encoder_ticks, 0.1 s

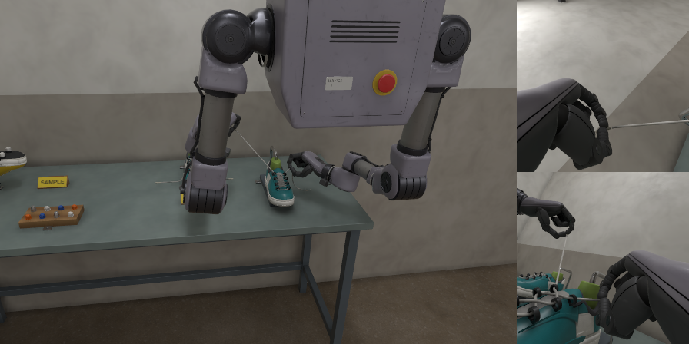R joints -3 0 83 105 -44 -90, 487 -41 907, 50 69 -53, 58 19 79, 0, tips 14 41 108, 21 51 109, 5 45 63, -12 43 55, -28 40 51. L joints -5 9 111 81 -32 -82, 546 156 1049, 79 -33 -52, -33 48 -81, 0, tips 16 -38 108, 21 -50 109, 5 -45 63, -12 -43 56, -28 -40 51. Torso joints 587. Base. Camera -737 297 1496, 89 -16 -43, -17 -99 3
2014,2047,2995,3246,1549,1021,0,14,41,108,21,51,109,5,45,63,-12,43,55,-28,40,51,1996,2153,3312,2971,1683,1118,0,16,-38,108,21,-50,109,5,-45,63,-12,-43,56,-28,-40,51,587,0,0,2048

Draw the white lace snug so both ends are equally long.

2015,2048,2994,3246,1549,1021,0,17,50,103,20,42,103,5,45,63,-12,43,55,-28,40,51,1998,2153,3312,2971,1683,1119,0,18,-45,105,20,-40,102,5,-45,63,-12,-43,56,-28,-40,51,587,0,0,2048
